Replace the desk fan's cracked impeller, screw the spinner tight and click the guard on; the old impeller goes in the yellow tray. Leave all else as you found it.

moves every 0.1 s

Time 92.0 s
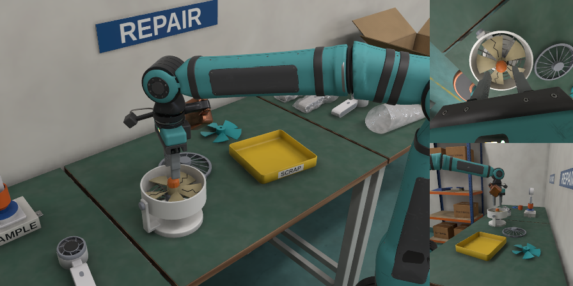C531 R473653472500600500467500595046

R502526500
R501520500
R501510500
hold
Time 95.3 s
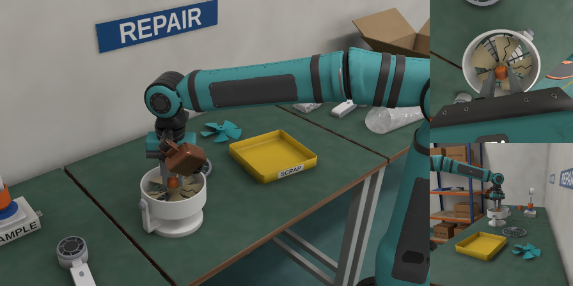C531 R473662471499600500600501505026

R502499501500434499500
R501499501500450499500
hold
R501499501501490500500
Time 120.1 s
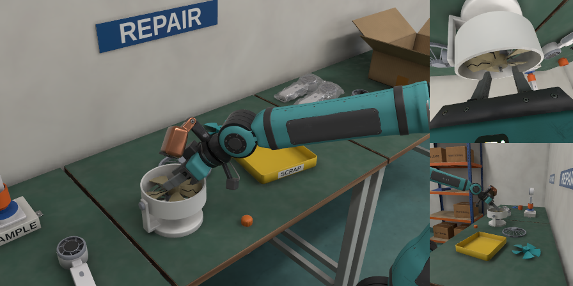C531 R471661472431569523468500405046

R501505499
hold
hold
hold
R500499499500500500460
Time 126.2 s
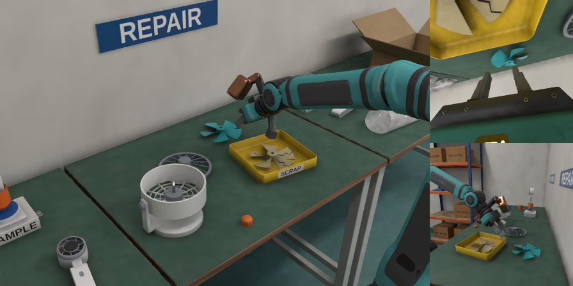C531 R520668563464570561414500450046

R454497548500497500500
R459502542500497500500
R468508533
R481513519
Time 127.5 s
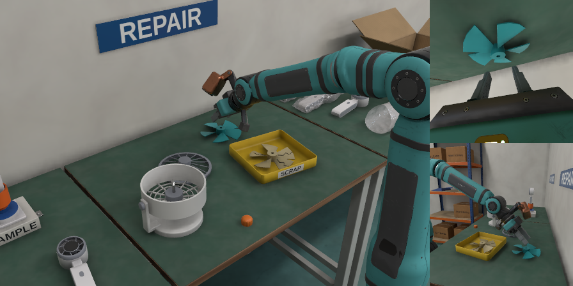C531 R504676581462570560415500447046

R500523499
R500517499
R501511499
hold
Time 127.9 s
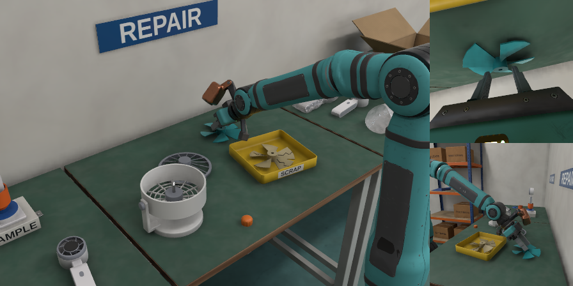C531 R503683581462570560415500447046

hold
hold
R500499499500500500460
R500499499500500500460
R500499499500500500460
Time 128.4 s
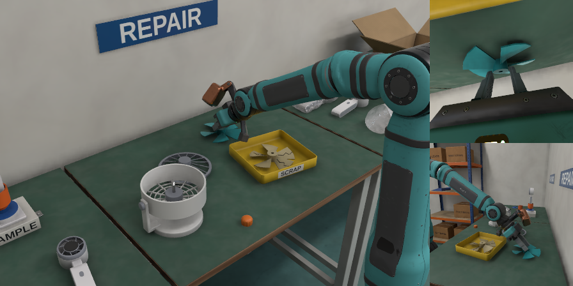C531 R503684581462570560415500447031

R501499499500500500490
R500496499500499500490
R500481497500499500490
R499465493500499500500
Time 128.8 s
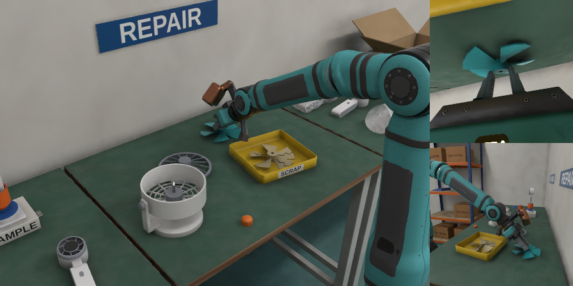C531 R503683580462571560416500446030

R495453479500497500500
R491453464500494500500
R486461449500491500500
R483470440500489500500
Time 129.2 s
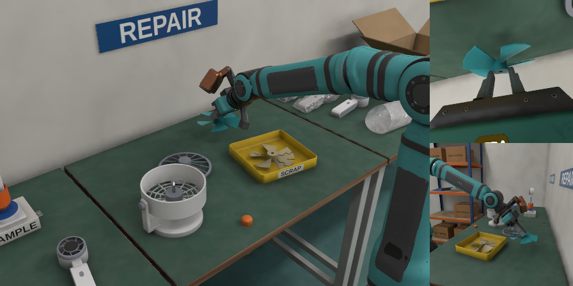C531 R501667570459571557419500441030

R482478435500488500500
R481481434500487500500
R482481433500487501500
R481481433499487501500
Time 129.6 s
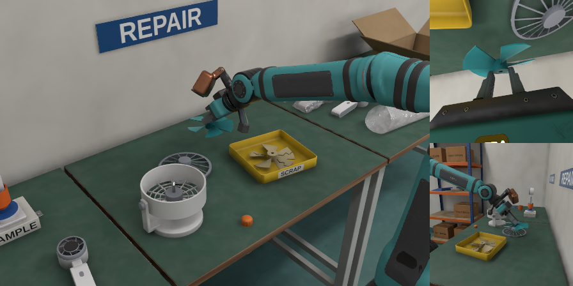C531 R494660548451570551428501430030

R482481432499488500500
R482481432499488500500
R482481432500488500500
R482481432500487501500
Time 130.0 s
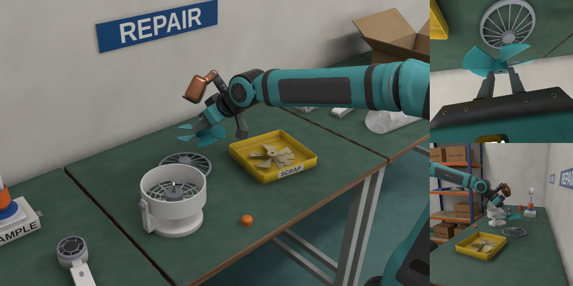C531 R487654525444570544439501421030

R482481432499487500500
R482481432499487500500
R481481432499487500500
R482481432499487501500
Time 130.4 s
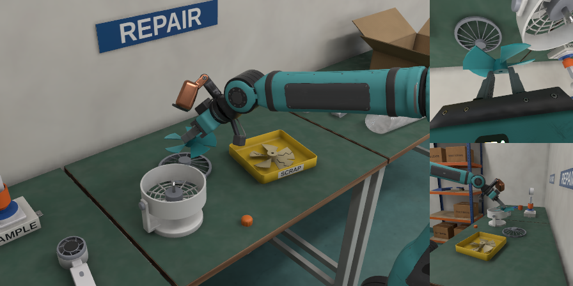C531 R480647502438571535451501413030

R482482432499487501500
R483485433499488500500
R484497441499489500500
R487511452499491500500
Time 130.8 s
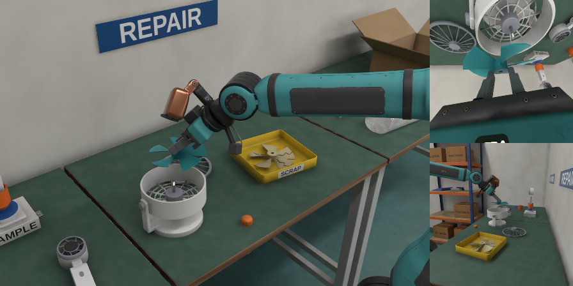C531 R474642480434571526464501407030

R492521471
R497524486
R499518496
R501511498
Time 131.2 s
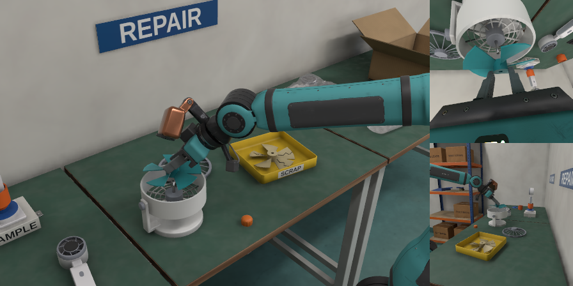C531 R471650472433571522468500405030

R501504499
hold
hold
R500504499
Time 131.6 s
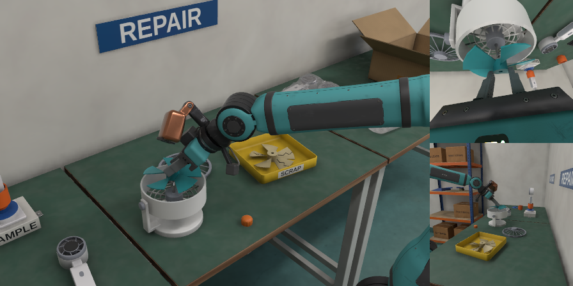C531 R471651472433571522468500405030

R500509499
R501513499
R501514499
R501513499
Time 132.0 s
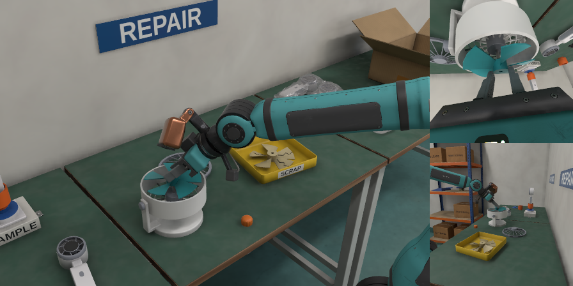C531 R471656472433571522468500405030

R501510499
R501506500
hold
R501504500500500499500
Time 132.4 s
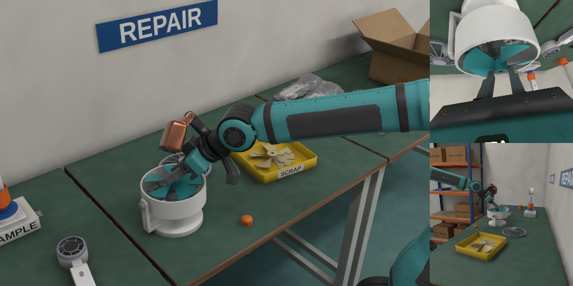C531 R471657472432570522468500405030

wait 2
R500501500
R500499501
R499499500
hold
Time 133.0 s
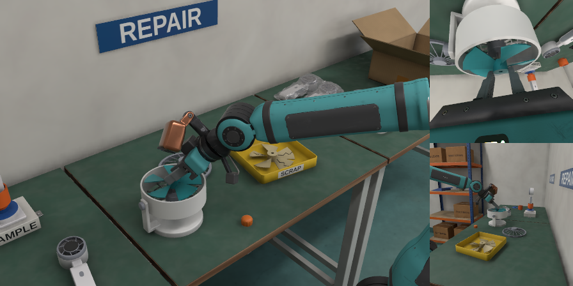C531 R471657472433571522468500405030

R500499498
hold
hold
R501499498
